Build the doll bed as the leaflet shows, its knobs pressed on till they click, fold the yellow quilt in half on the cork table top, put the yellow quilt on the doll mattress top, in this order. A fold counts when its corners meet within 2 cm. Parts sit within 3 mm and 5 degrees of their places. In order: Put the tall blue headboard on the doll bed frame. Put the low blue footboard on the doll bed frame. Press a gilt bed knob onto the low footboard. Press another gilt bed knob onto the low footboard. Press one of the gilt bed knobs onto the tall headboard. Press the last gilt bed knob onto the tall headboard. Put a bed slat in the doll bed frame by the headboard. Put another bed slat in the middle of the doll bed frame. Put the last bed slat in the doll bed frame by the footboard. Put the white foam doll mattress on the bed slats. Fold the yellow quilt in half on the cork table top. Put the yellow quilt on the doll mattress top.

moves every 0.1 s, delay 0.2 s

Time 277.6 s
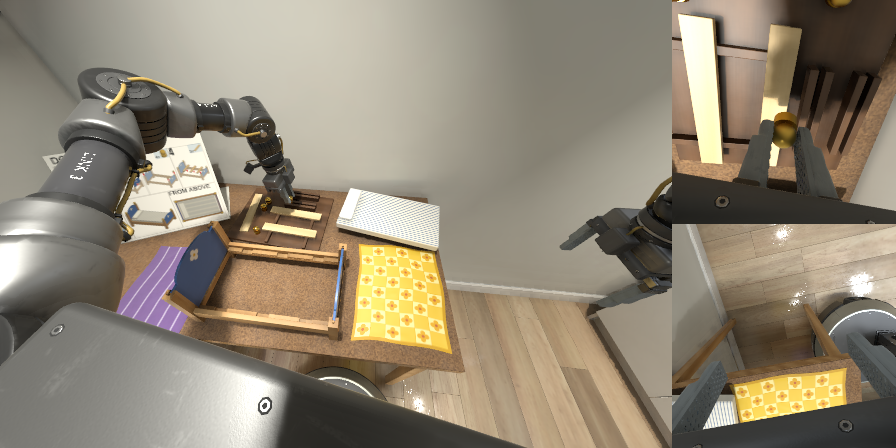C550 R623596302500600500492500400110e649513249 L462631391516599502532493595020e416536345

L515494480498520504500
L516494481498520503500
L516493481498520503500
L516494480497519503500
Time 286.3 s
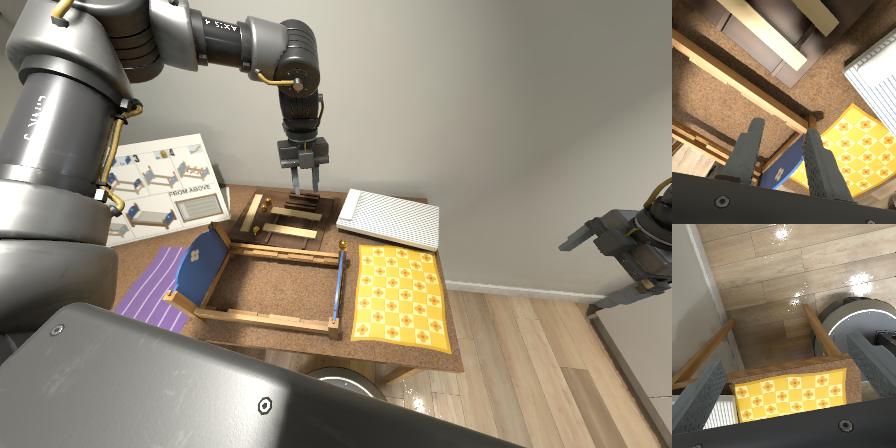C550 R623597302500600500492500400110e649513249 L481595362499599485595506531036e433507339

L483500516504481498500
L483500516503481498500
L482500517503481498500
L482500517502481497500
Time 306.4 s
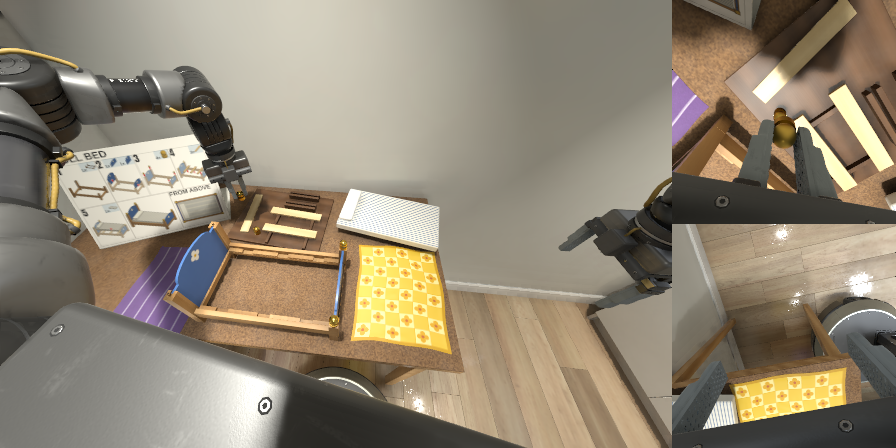C550 R623596302500600500492500400110e649513249 L426614377500600501588500547020e392526333

L483482453e469488469
L485484455e472494471
L488495465
L492506478
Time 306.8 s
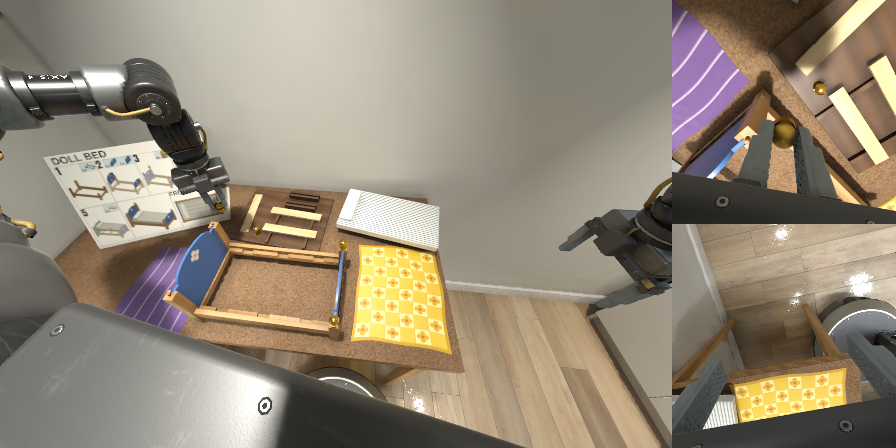C550 R623596302500600500492500400110e649513249 L419606358500600501588499547020e377522320

L496509490
hold
hold
hold
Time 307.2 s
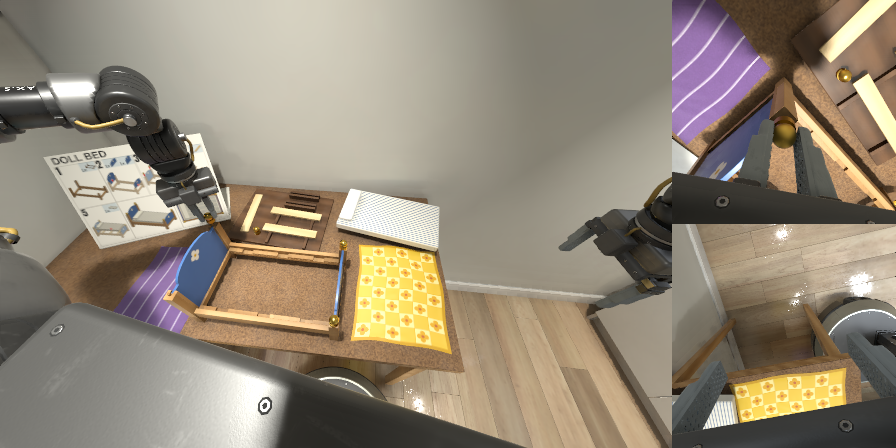C550 R623596302500600500492500400110e649513249 L417607350500600500588500547020e370524314

hold
L500503500
L500506500
L500507499
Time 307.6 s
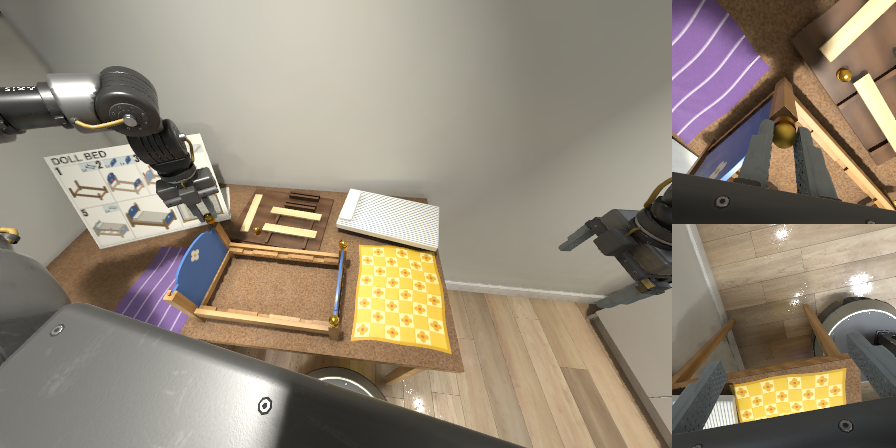C550 R623596302500600500492500400110e649513250 L416607350500600500588500547020e370524314

L500506499
hold
L500501500
hold
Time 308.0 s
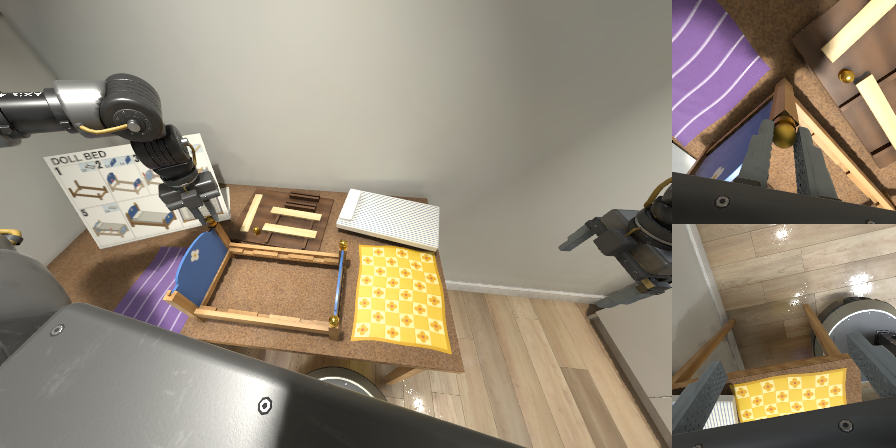C550 R623596302500600500492500400110e649513249 L416610349500600500588500547020e370525314

hold
L500504500
L500507500
L500509500
L500511500
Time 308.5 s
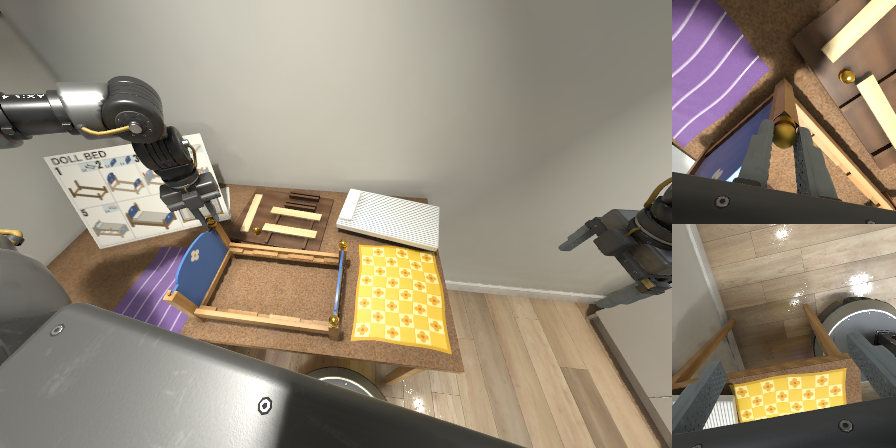C550 R623596302500600500492500400110e649513249 L416611350500600500588500547020e370526315

hold
L500510500
hold
hold
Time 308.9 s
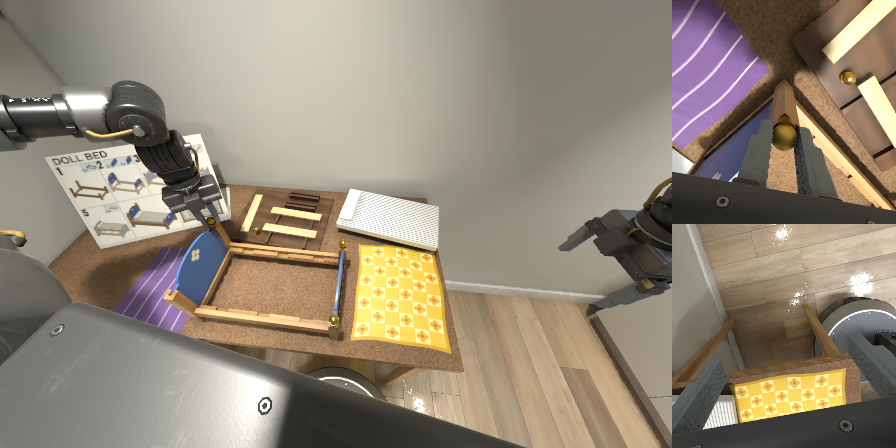C550 R623597303500600500492500400110e649513250 L416612350500600500588500547020e370527316

L500502500
L500498500
L500497500
hold
hold
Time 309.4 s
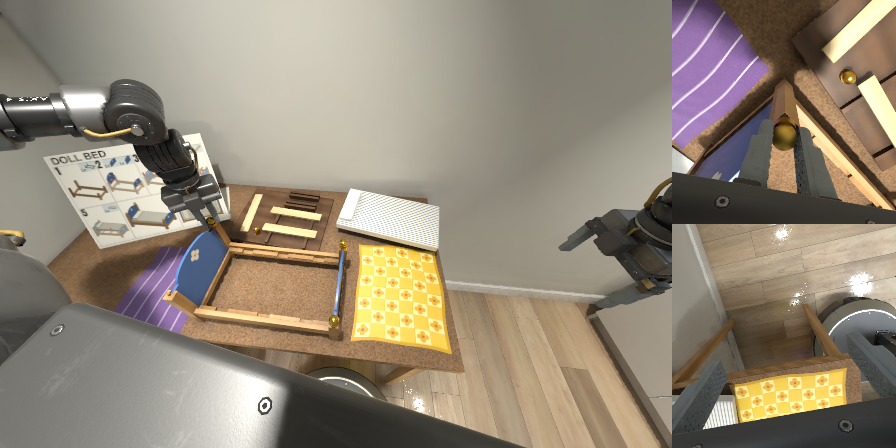C550 R623596302500600500492500400110e649513249 L417612349500600500588500547020e370527315

hold
hold
hold
L500500500
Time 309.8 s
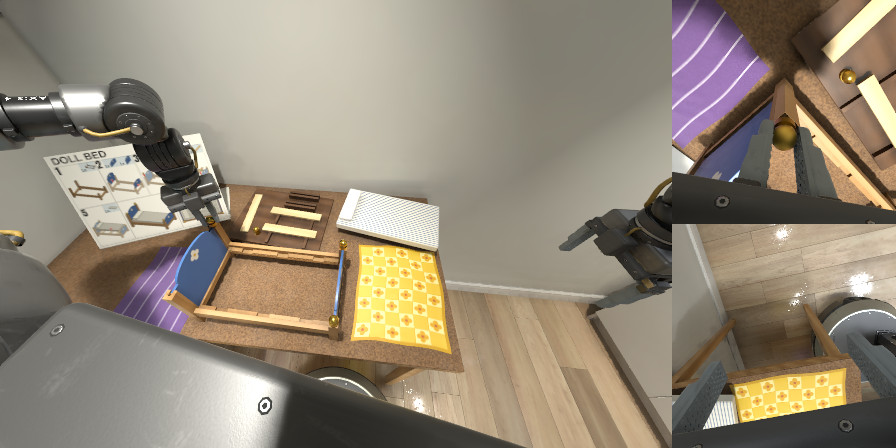C550 R623596302500600500492500400110e649513249 L417611350500600500588500547020e370526315

L500501500500499500516
L500501500
L500500500500500500500
L500500499
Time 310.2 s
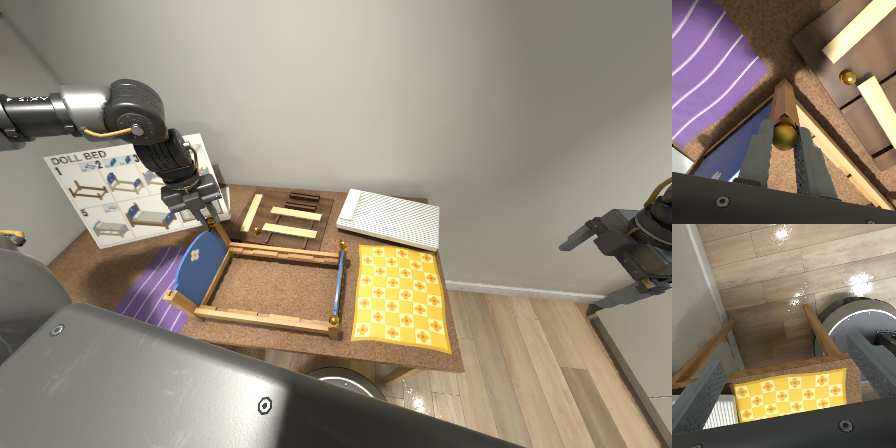C550 R623596302500600500492500400110e649513249 L417612350500600500588500548020e370527315

hold
hold
L500500500
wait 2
L502487502499497499500
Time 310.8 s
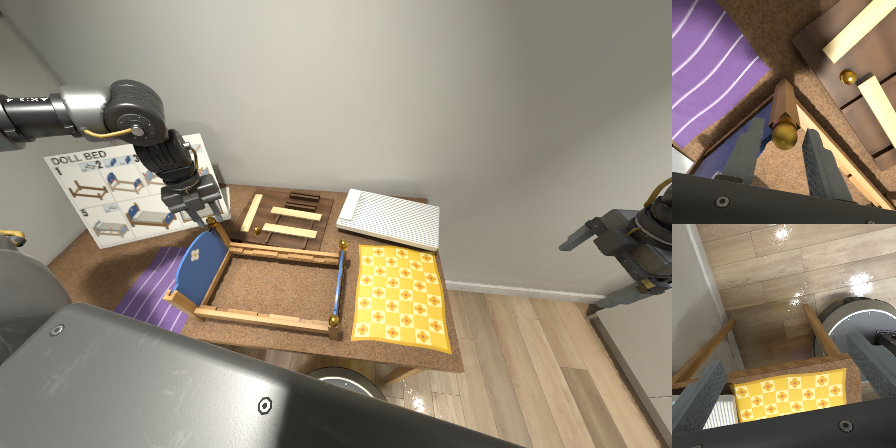C550 R623596302500600500492500400110e649513249 L416612349500600500588500547036e370527315

L504476504498494498500
L508479509497490496500e504489501
L510490511496486494500e506494504
L511497514495483493500
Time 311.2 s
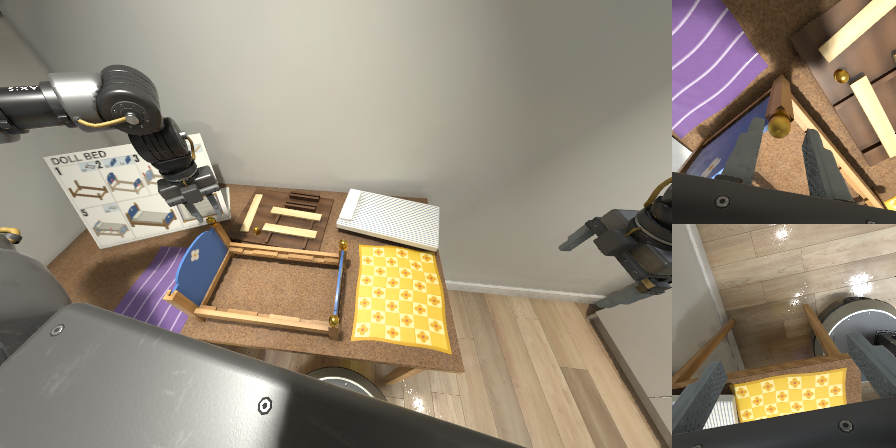C550 R623596302500600500492500400110e649513249 L417607350502600499586499551036e370525315

L512500515494483492500
L512501515494483492500
L512500514495483493500
L511500514495483493500
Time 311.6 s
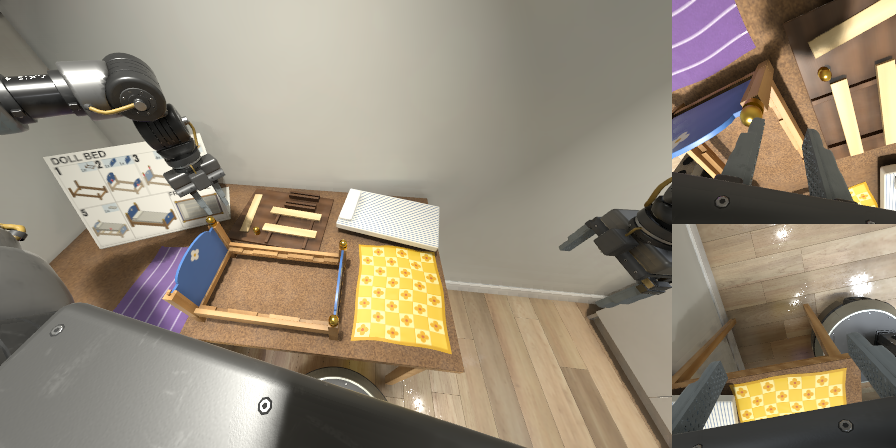C550 R623596302500600500492500400110e649513249 L422604356513599492570496571036e373524317

L512501514495483493500
L512503515495483493500
L512505515495483492500
L511509515495483492500
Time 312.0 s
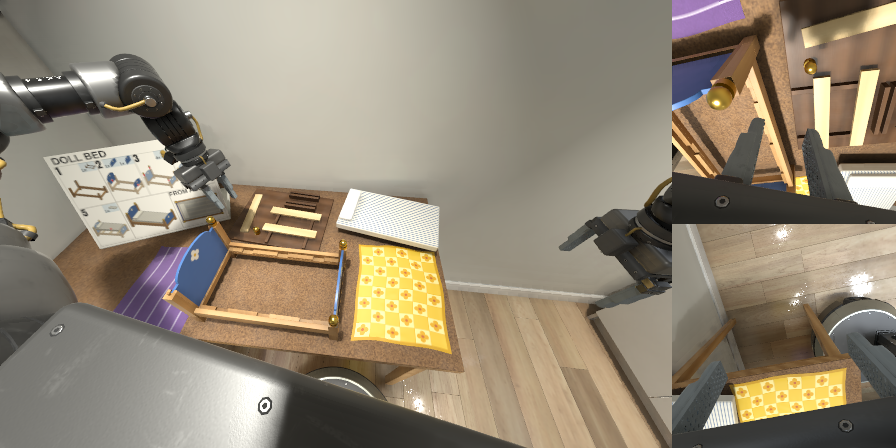C550 R623596302500600500492500400110e649513249 L427605363525596490550496586036e374526320

L511515514495483493500
L509529512496486494500
L507542510497489495500e504521507
L503552506
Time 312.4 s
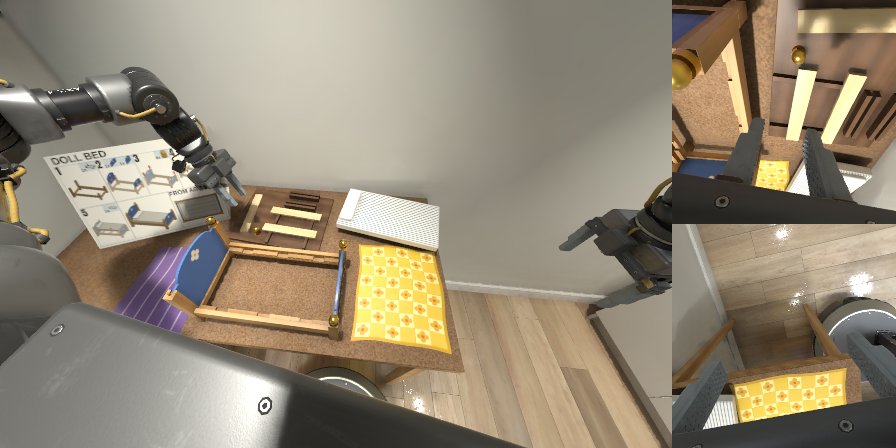C550 R623596302500600500492500400110e649513249 L432610369538592490528499596036e376531322

L501553502500498499500
L500546499
L500534499
L499519499
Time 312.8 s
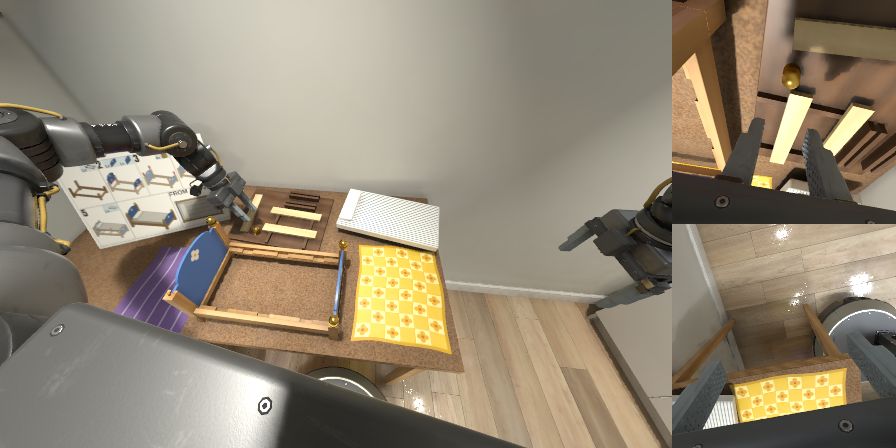C550 R623597302500600500492500400110e649513249 L434631371541591491521501598036e378540325

hold
L500500500
hold
hold
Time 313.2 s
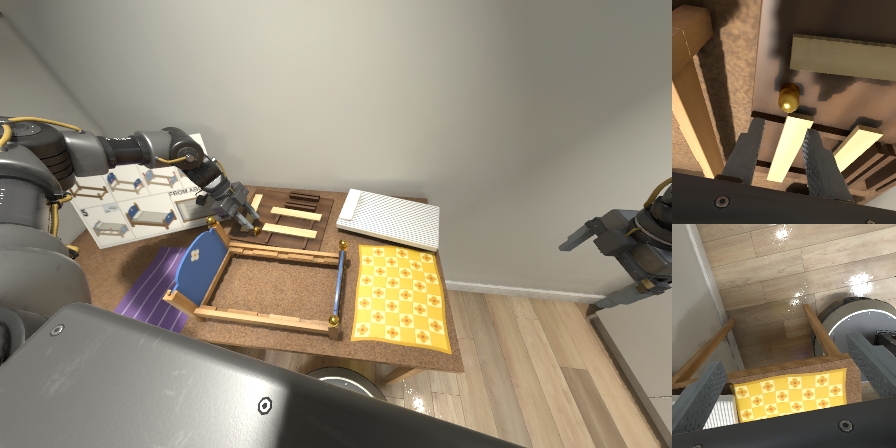C550 R623596302500600500492500400110e649513249 L433637371541591491521500598036e379545326

L499511500
L499522501
L499527501
L500523501
L500513500
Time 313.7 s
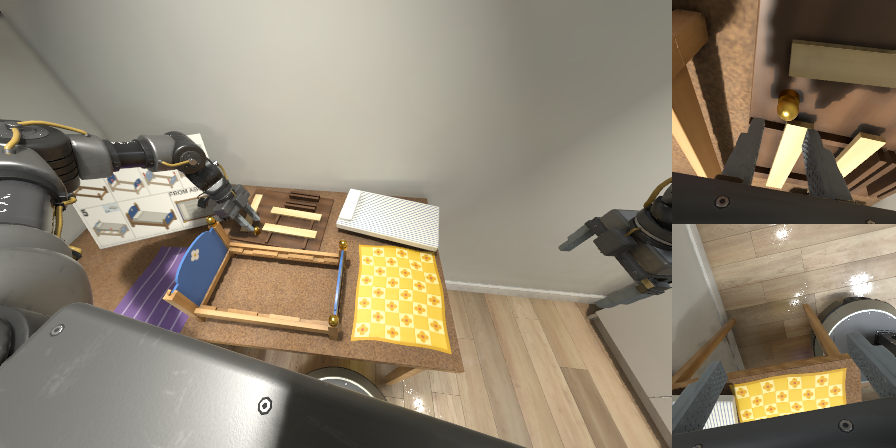C550 R623596302500600500492500400110e649513250 L433642371541591491521500598036e380548327

hold
hold
L500500500500500500464
hold
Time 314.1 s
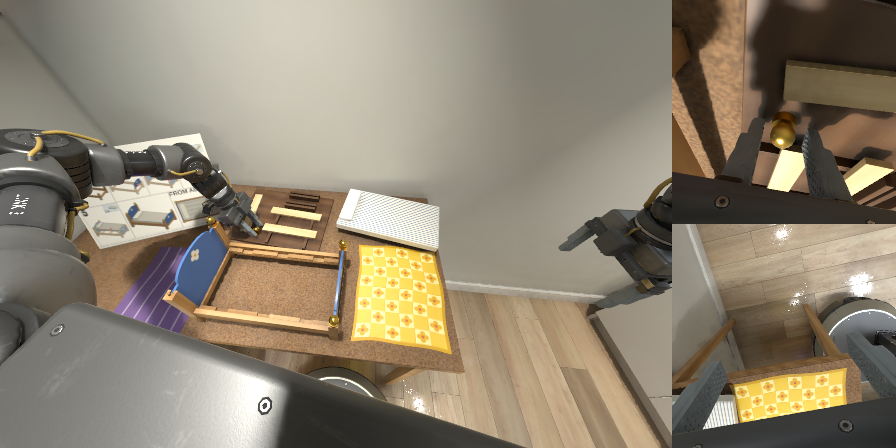C550 R623596302500600500492500400110e649513249 L433648371541591491521500598036e381551328

hold
hold
hold
hold
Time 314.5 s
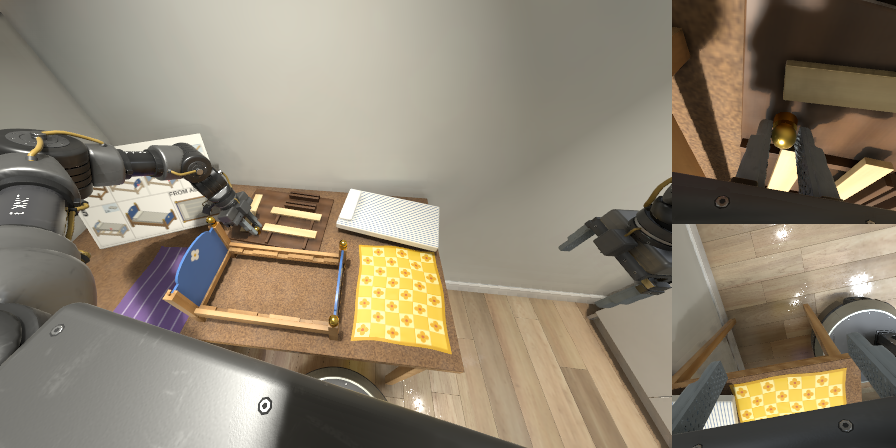C550 R623597302500600500492500400110e649513249 L433648371542591491521500598020e381551328

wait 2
R500499500 L500498500e501495502
R500494500e500495500 L500494500e501491501
R500488500e500489500 L501488500e500487500
R500482500e500483500 L500483499e499483499
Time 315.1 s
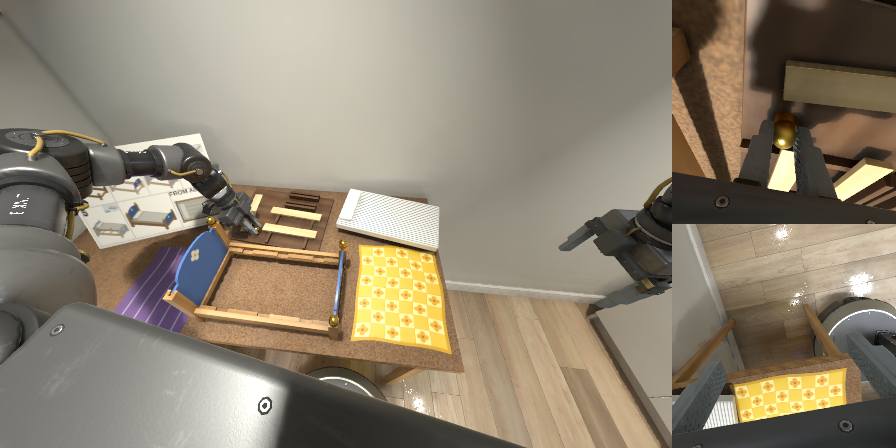C550 R623596302500600500492500400110e649513249 L433648371541591491521500598019e381551328

R500477499e500478500 L500477499e499479499
R500473499e500475499 L500472499e498475499
R500474499e500475499 L500473500e499475499
R500477500e500477500 L500477500e500477500
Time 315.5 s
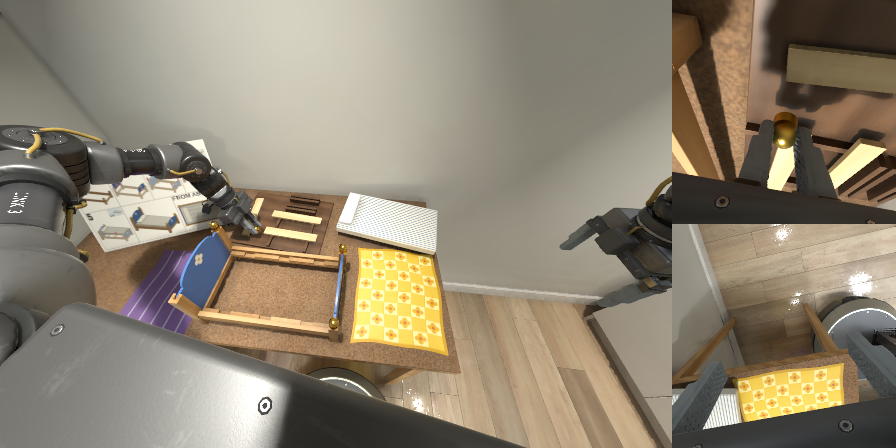C550 R623596302500600500492500400110e649513249 L433647371542591491521500598019e381550328

R500479500e500478501 L500479500e500478500
R500477500e500477500 L500477500e500477500
R500476500e500477500 L500476501e500476500
R500477499e500478500 L500477500e500477500
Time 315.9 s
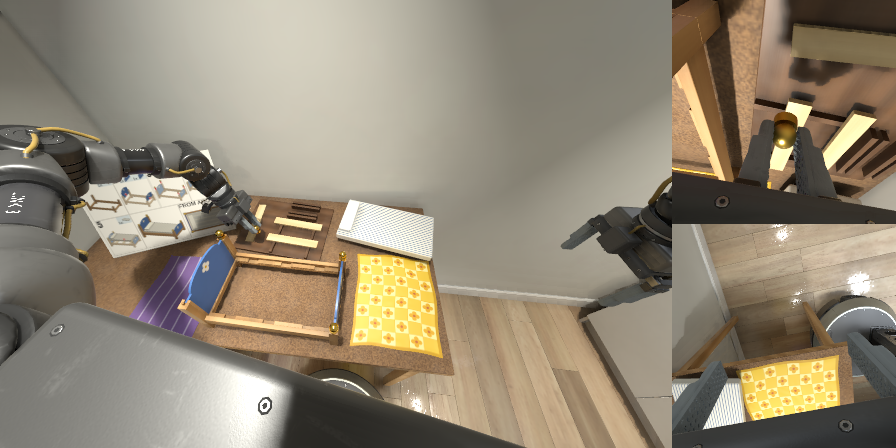C550 R623595302500600500492500400110e649513249 L433646371541591491521500598019e381549328

R500478499e500478500 L500477500e500478500
R500478500e500477500 L500478500e500478500
R500479500e500478501 L500479500e500478500
R500478500e500478501 L500478500e500477500
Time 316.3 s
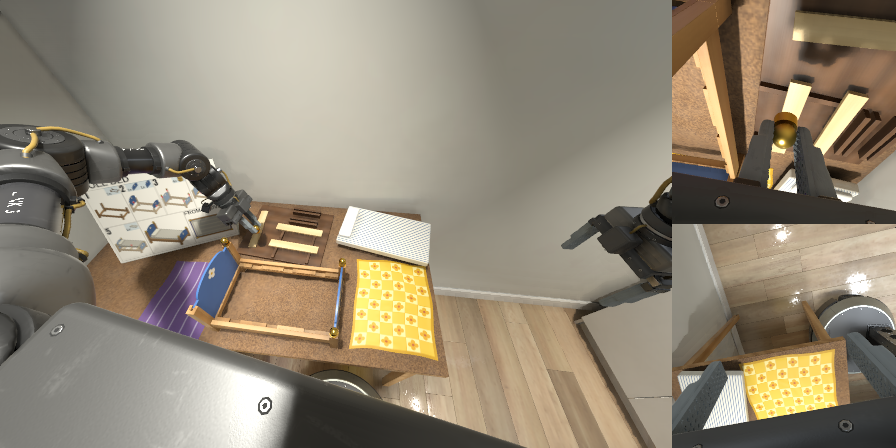C550 R623595302500600500492500400110e649512249 L433646371542591491521500598019e381549328

R500477500e500478500 L500477500e500477500
R500478500e500478500 L500478499e500478500
R500479500e500478500 L500479499e500478500
R500481500e500479501 L500481500e500480500
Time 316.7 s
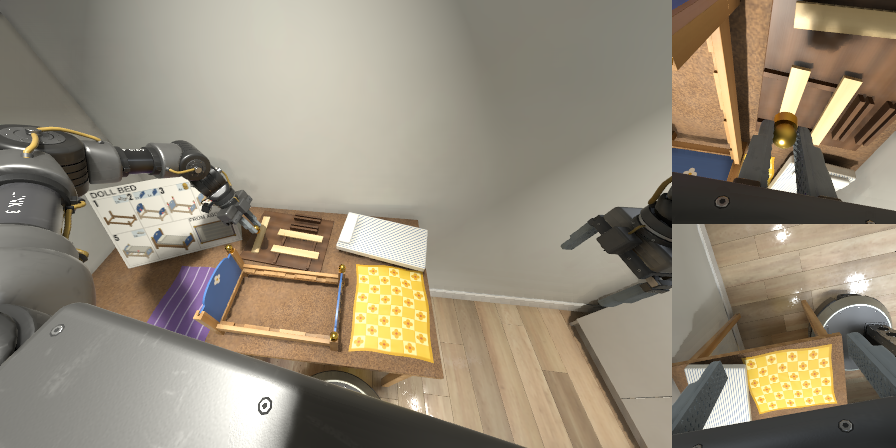C550 R623595302500600500492500400110e649513249 L433646371542591491521500598019e381549328

R500484500e501481501 L500484500e501482501
R500491500e501488501 L500491500e501488501
L500497500
hold
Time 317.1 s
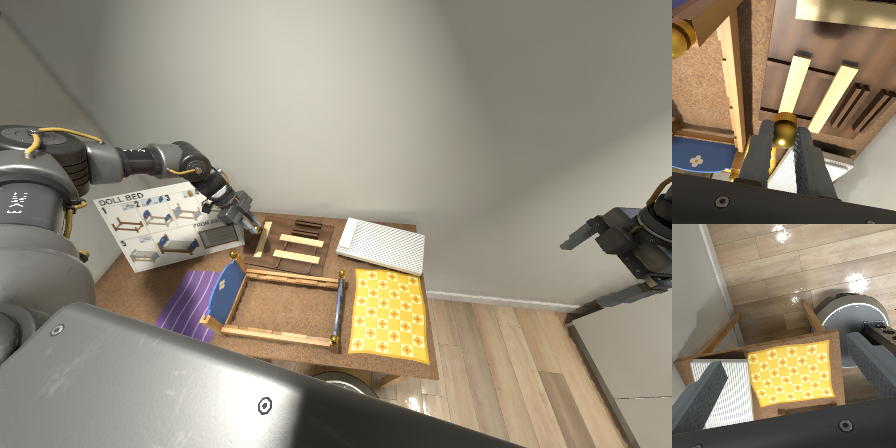C550 R623595303500600500492500400110e649512249 L433647371542591491521500598019e381549328

hold
hold
hold
L498486493500502500500
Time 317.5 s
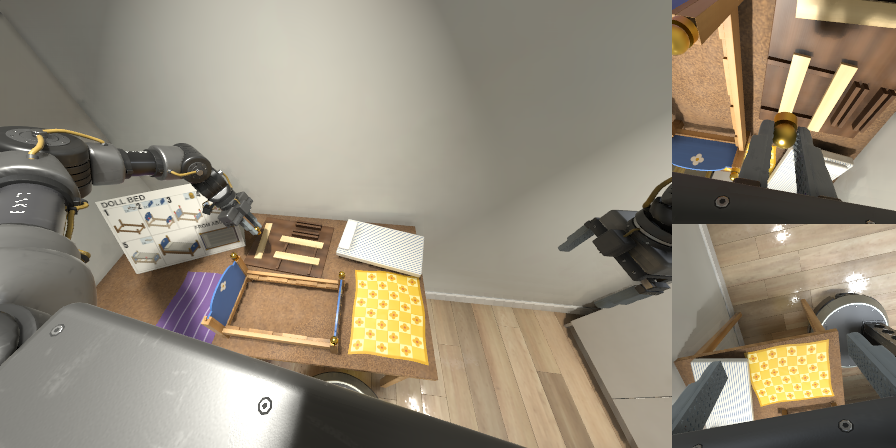C550 R623597302500600500492500400110e649513249 L433648371541591491521500598019e381550328

L495474483500505500500
R500499499 L490478466500510500500
L485490451500515500500
L482498444500518500500
